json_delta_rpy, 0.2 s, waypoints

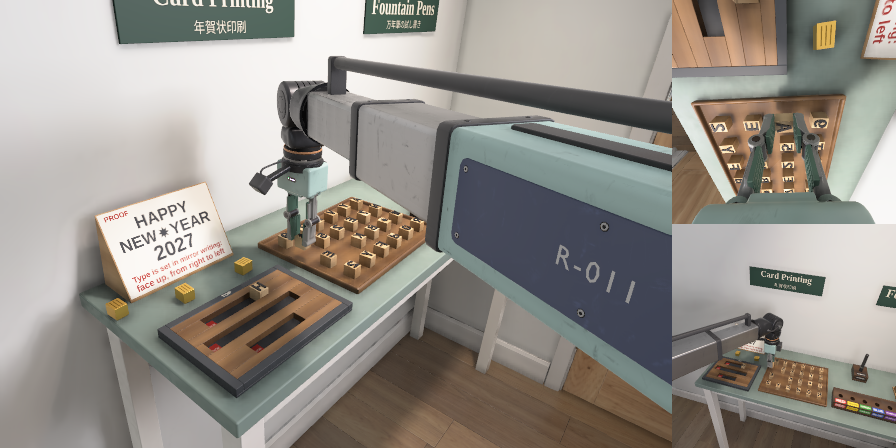R 256 -709 57, 0 0 -100, 72 -70 0, 23. Base. Camera 294 6 434, -12 -89 -44, -99 11 5

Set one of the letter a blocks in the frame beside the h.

{"arm": {"position": {"x": 32.7, "y": 51.5, "z": 14.0}, "grip": 0.00}, "base": {"forward": 0.1, "left": -0.1, "turn_left": 0.0}}
